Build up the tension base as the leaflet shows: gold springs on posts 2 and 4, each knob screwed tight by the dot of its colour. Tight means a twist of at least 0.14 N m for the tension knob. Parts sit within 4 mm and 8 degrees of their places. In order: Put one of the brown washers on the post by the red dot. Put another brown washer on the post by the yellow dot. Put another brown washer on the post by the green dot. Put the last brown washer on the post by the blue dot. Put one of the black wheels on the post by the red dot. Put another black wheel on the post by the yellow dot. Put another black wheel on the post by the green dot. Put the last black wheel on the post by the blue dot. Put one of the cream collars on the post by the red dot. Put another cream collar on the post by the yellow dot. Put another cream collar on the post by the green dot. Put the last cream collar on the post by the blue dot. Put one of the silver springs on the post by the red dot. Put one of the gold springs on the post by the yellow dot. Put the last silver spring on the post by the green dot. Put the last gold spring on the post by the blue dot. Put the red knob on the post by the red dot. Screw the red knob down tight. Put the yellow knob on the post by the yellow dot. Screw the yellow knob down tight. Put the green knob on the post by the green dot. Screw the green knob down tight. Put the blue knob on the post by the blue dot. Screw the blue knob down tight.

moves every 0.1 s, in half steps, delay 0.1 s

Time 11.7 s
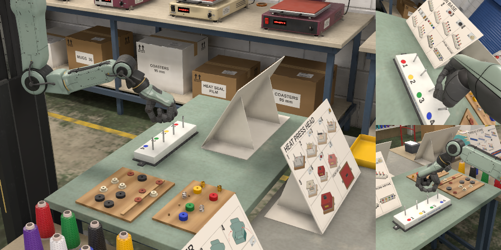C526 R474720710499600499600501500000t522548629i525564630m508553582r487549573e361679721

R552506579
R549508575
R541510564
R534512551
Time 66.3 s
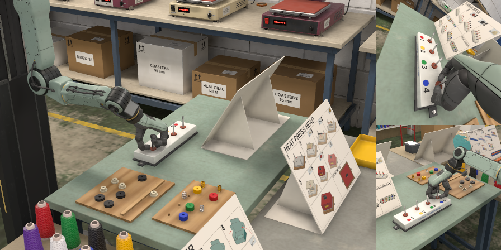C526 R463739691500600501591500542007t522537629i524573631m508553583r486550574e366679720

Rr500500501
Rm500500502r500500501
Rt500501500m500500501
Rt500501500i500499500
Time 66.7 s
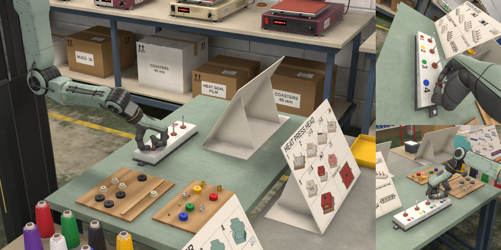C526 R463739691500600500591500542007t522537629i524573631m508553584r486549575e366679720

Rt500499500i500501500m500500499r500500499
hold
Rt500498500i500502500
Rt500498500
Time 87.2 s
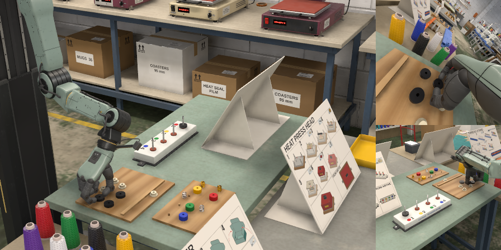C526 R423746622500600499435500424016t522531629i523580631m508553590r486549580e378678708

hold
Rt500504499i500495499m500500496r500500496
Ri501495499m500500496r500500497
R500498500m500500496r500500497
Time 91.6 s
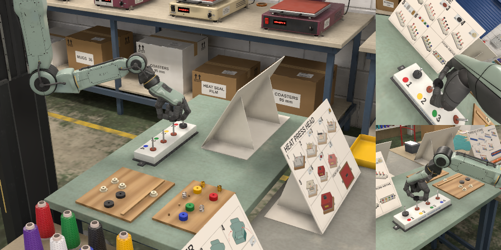C526 R481724720500600500597500474014t523533629i523579630m508554575r486551568e366679720

R500502500
hold
hold
hold
R500506500
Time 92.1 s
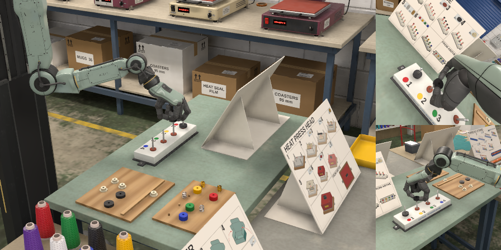C526 R481725720500600500597500474014t523533629i523579630m508554575r486551568e366679720

R499512497
R499516497
R501516498
R500512500
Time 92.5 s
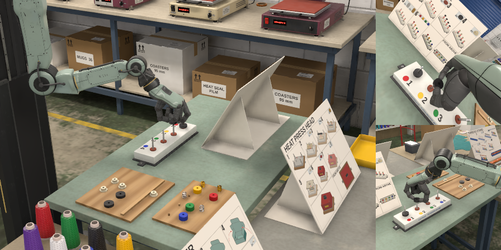C526 R481727720500600500597500474014t523533629i523579630m508554575r486551568e365679720

hold
hold
hold
R500512500t500502499
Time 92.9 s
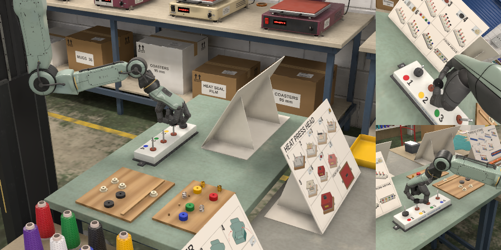C526 R481728720500600500597500474014t523533629i523579630m508554575r486551568e365679720

R500526500t500501500i500496499m500500502
R500536500i500497499m500499503r500499502
R500540500m500499504r500499503
R498532499t499501499i500498499m500499504r500499504
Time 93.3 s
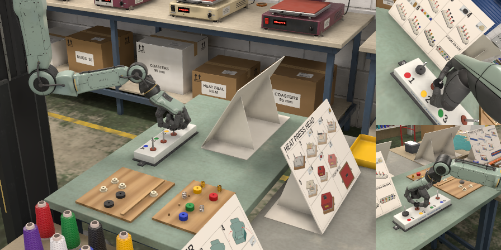C526 R481735720499600500597501474015t523532629i523579630m508553578r486551569e365679720

R498518499m500500504r500499503
R500508500m500500503r500499503
Rm500500503
Rr500500502
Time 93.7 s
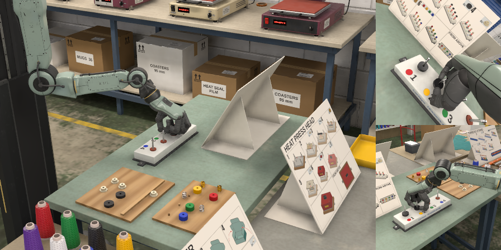C526 R481738720500600500597500474014t522532629i523580630m508553582r486549573e365679720

Rm500500502r500500502
Rt501500500i500499500r500500501
Rt501500500m500500499r500500499
Rt500499500i500501500m500500499
hold
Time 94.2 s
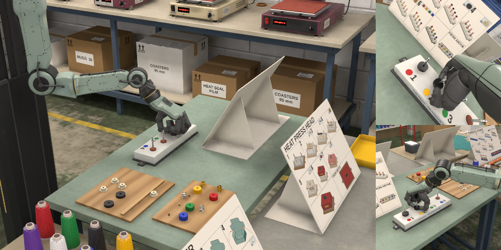C526 R481738720500600500597500474015t523532629i523580631m508553584r486549574e365679720

Rt499499500i500501500
Rt500499500i500501500
Rt500496500i500503500
Rt500494500i499506499m500500502r500500502
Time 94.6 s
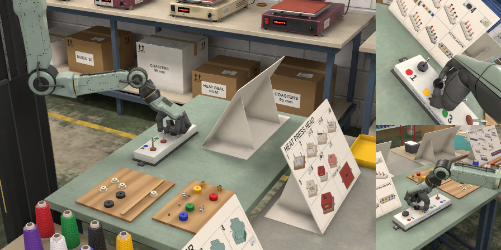C526 R481738720500600500597500474017t522531629i523581631m508553583r486549574e365679720

R500498500t500496500i499505500m500500504r500499504
Rm500500504r500499504
Rm500500503r500499503
Rm500500502r500500502
R500498500
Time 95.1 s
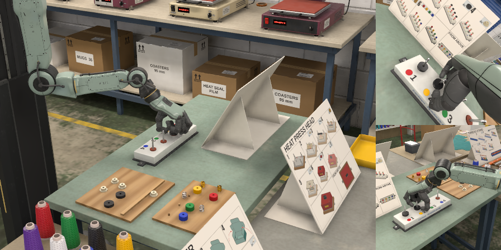C526 R481738720500600500597500474025t522526629i522587631m508553588r487548578e365679720

R500490500r500500501
R498478499
R498462499
R499448497
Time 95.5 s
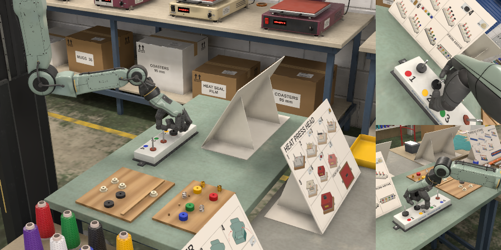C526 R481734720500600500597500474025t522526629i522587631m508553589r487548579e365679720

R491442478
R479446453500502500500
R467462429500504500500
R458482411499504502500
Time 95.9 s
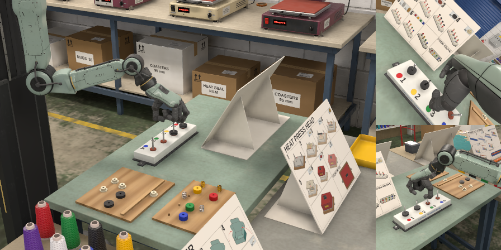C526 R478723713501600500596500473025t522526629i522587631m508553589r487548580e363679720

R454494402499504502500
R455498400500506500500
R457502401
R456504403497506501500
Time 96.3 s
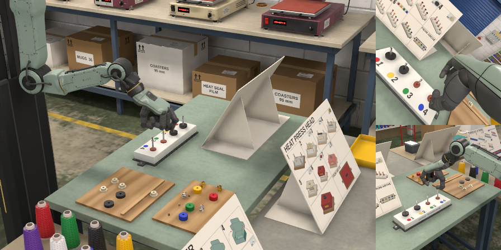C526 R468721691500600501595500470025t522526629i522587631m508553589r487548580e358679722

R456506403497506501500
R456508403499504502500
R454512402499504502500
R456514403497506501500
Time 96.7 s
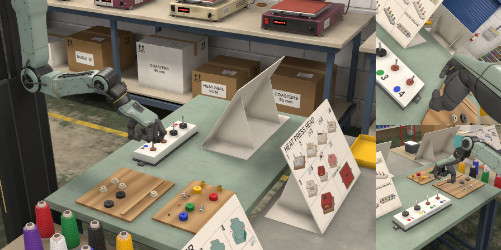C526 R458722670500600501594500467025t522526629i522587631m508553589r487548580e359679725

R458512404497506501500
R456514403499506502500
R456518403499506502500
R458520404
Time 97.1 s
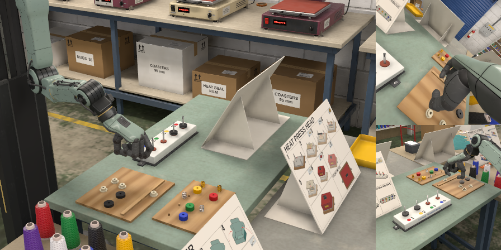C526 R448726648501600501593500463025t522526629i522587631m508553589r487548580e364679722

R458522404497504501500
R457524405497506501500
R458528411499506502500
R464532418499504502500
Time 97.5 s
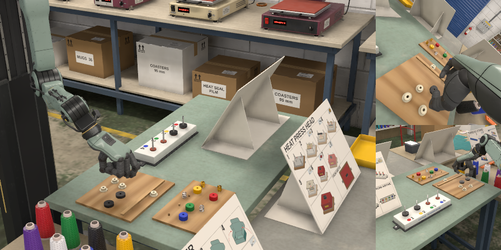C526 R438731627501600501592500460025t522526629i522587631m508553589r487548580e370679713

R470534432497504501500
R477534450
R487532469
R493526483
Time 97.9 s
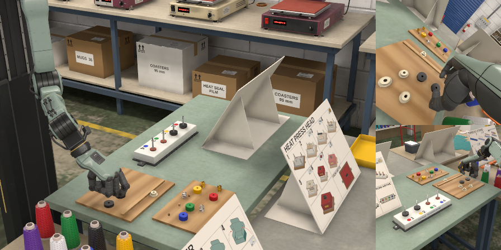C526 R432738614501600501591500458025t522526629i522587631m508553589r487548580e372678703

R497518494499502502500
hold
R500502500
hold
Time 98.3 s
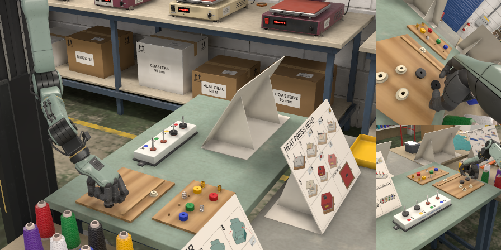C526 R431742612500600501591500458025t522526629i522587631m508553589r487548580e373677701

hold
hold
R503508504
R504516505
R504518502
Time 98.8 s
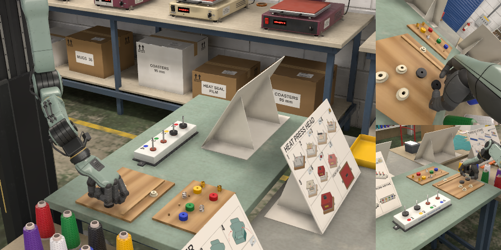C526 R432743613500600501591500458025t522526629i522587631m508553589r487548580e373677701

R501516498
R500512500
R500506500
hold
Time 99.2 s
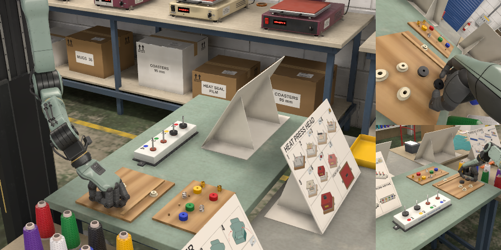C526 R432746612500600500591500458025t522526629i522587630m508553589r487548580e373677700

hold
Rt500504499i500497500
Rt500505500i501495501
Rt500505500i501495500
Ri501495500
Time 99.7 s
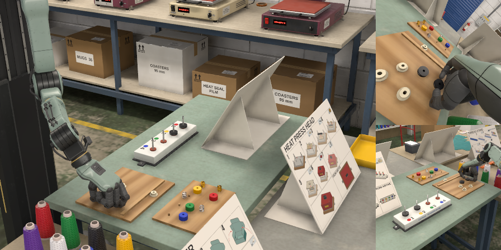C526 R432746612500600500590500457020t522530629i523584630m508553589r487548580e373677700

Ri501495500
Rt500501500i500495500
Rt500502500i500495501
Rt500499500i500499500
Rt500501499i500498499m500500499r500500498
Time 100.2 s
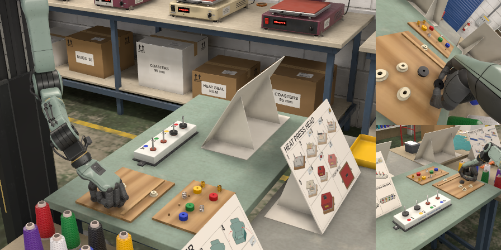C526 R432746612500600500591500457015t522532629i523579631m508553589r487548580e373677700

Rt501504498i501496498m500500496r500500496
hold
Rt500505499i501495499m500500496r500500496
R499494502m500500496r500500497
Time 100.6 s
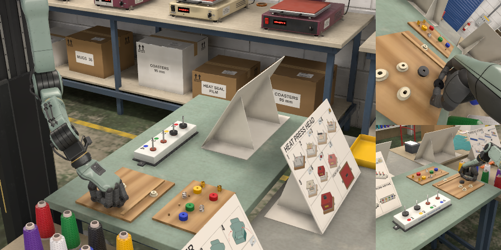C526 R432746612500600500591500457014t523533628i523579630m508553585r487548576e373677700

R499486502m500500496r500500497
R503472504i501494498m500500496r500501497
R506460514
R516454535m500500496r500501497
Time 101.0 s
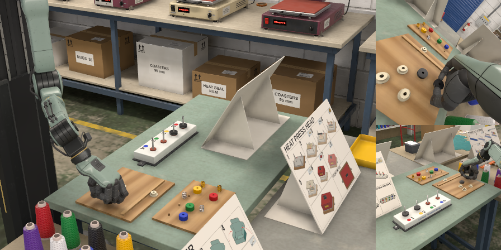C526 R432742613500600500590500457014t522533629i524578631m508553580r487549572e373677701

R526454559
R533456576t500505498m500501497r500501497
R538464587
R540470593
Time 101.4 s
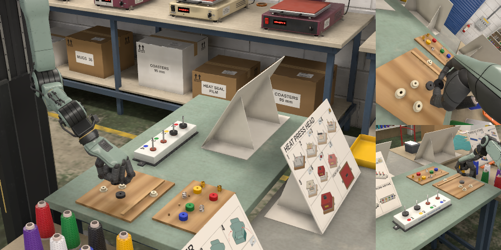C526 R438732627500600500590500457014t522533629i524578631m508553576r486550568e370679710

R540474593r500502499
R540478593
R541480595
R541482595
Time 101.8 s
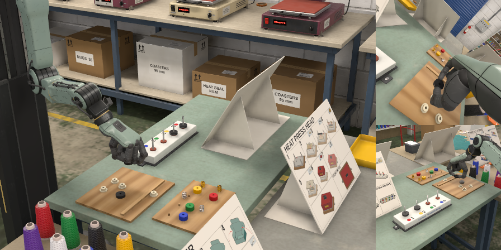C526 R447726648499600500590501457014t522533629i524578631m508554576r486552567e365679721

R541484595
R541486595
R541488595
R541492595
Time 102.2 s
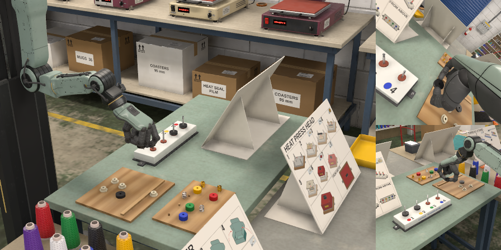C526 R456722669499600499590500457014t522533629i524578631m508554576r486552567e358679726

R542492596
R541496595
R539498590
R535502581
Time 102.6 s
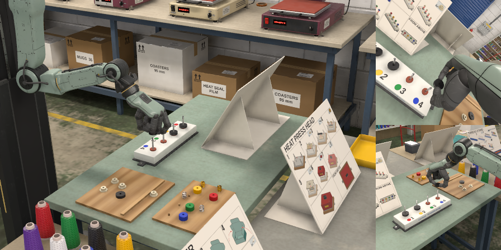C526 R465721690499600499590500457014t522533629i524578631m508554576r486552567e355679724

R530506568
R523510550
R514514534
R508514520
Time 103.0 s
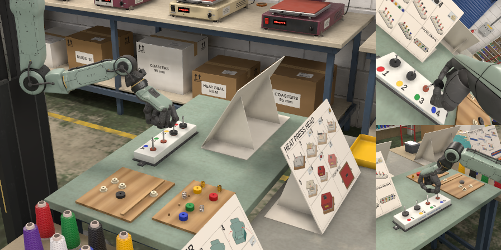C526 R471723704500600500590500457014t522533629i524578631m508554576r486552567e357679721

R503508506
hold
R500502500
hold
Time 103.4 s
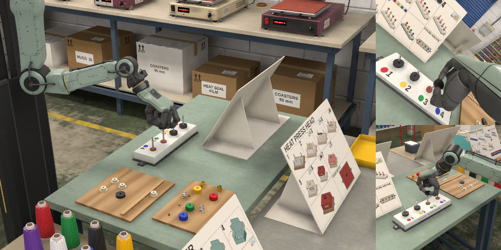C526 R472724705500600500590500457014t522533629i524578631m508554576r486552567e358679721

hold
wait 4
R501506498
R501512498
R500516500
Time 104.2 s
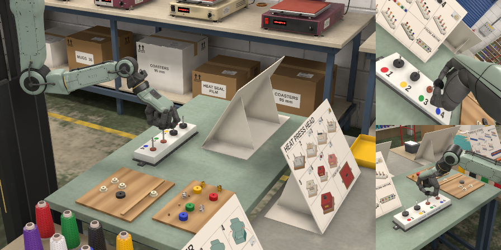C526 R472725705500600500591500457014t522533629i524578631m508554576r486552567e358679721

R500516500
R500510500
hold
hold
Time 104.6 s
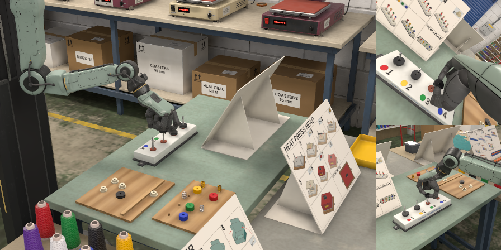C526 R472728705500600500591500457014t522533629i524578631m508554576r486552567e358679721

R500512500t500503499
R500526500t500502499i500495498r500499501
R500536500t500501499i500496498m500500502r500499502
R500542500m500499503r500499503
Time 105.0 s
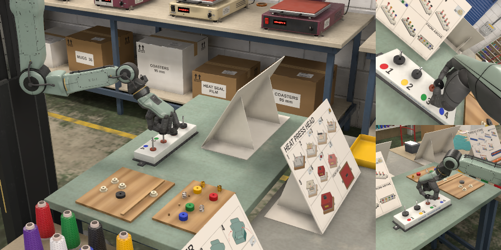C526 R472731705500600500591500458014t523533629i523578631m508554576r486552567e357679721

R500532500t500501500i501497499m500499504r500499503
R500518500m500499504r500499503
R500508500t499500500i500498499m500500504r500499503
Rr500499503
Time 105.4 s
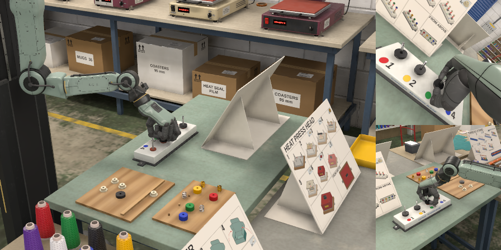C526 R472738705500600500591501457014t523532629i524578631m508553580r487550571e357679721

Rm500500502r500499503
Rt500501499m500500502
hold
Ri500499500
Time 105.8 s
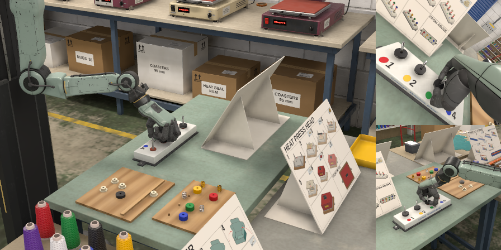C526 R472738705500600500591500457014t522532629i523579630m508553584r487549575e357679721

Rt500501500m500500499
Rt500499500i500501500
hold
Rt500498500
Ri500501500
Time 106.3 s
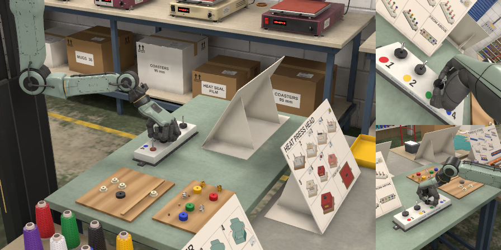C526 R472738705500600500591500457016t522531629i523580631m508553583r487549575e357679721

Rt500497500i500503500
Rt500494500i499507499m500500502r500500501
Rt500496500i499506500m500500504r500500503
Rm500500505r500500504
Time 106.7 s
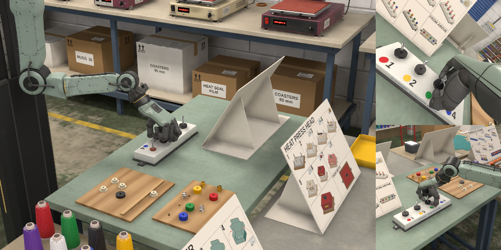C526 R472738705500600500591500457023t522526629i523585630m508553584r487549575e357679721

hold
R500498500
R500496500m500500501
R500488500r500499501
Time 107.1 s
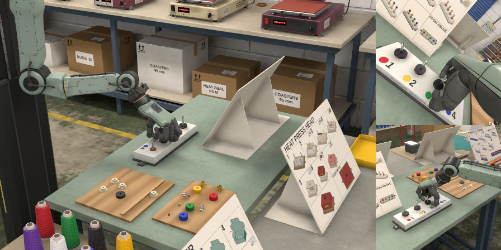C526 R472738705500600500591500457025t522525629i522587631m508553589r487549579e357679721

R500478500
R500462500
R497448496500498500500
R488446471500496500500
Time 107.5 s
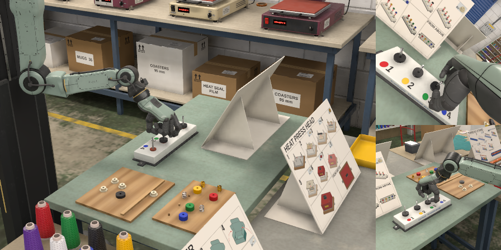C526 R472731705500600500591500458025t522525629i522587631m508552589r487548580e357679721

R478454446500492500500
R471472426500488500500
R466490417499488502500
R465502415499488502500
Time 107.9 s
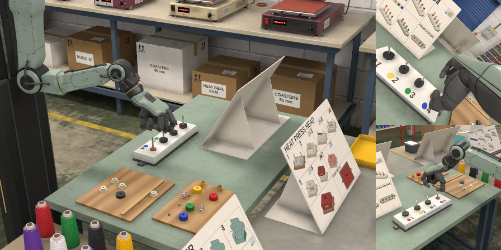C526 R467723693500600500593500464025t522525629i522587631m508552589r487548580e356679723

R468506414500486500500
R466506413500486500500
R465508410497488501500
R462512408497486501500
